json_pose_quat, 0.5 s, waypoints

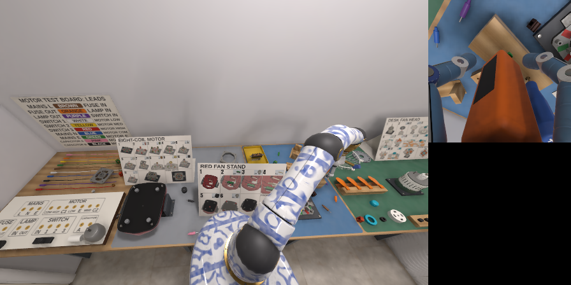R 297 -563 949, 0 0 -100, -2 100 0, 65, tips 0 -41 147, 35 20 146, -35 20 146. Base. Head -15 45. Camera 19 130 1612, 68 -18 -71, -26 -97 0
{"arm": {"position": [0.297, -0.563, 0.949], "rotation": [0.000, 0.010, -1.000, 0.000], "gripper": 0.065, "thumb": [0.000, -0.041, 0.147], "index": [0.035, 0.020, 0.146], "middle": [-0.035, 0.020, 0.146]}, "base": [0.000, 0.000, 0.000], "head": [-0.263, 0.787]}

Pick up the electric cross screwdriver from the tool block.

{"arm": {"position": [0.297, -0.563, 0.938], "rotation": [0.000, 0.009, -1.000, 0.002], "gripper": 0.062, "thumb": [0.000, -0.038, 0.147], "index": [0.033, 0.019, 0.146], "middle": [-0.033, 0.019, 0.146]}, "head": [-0.260, 0.786]}
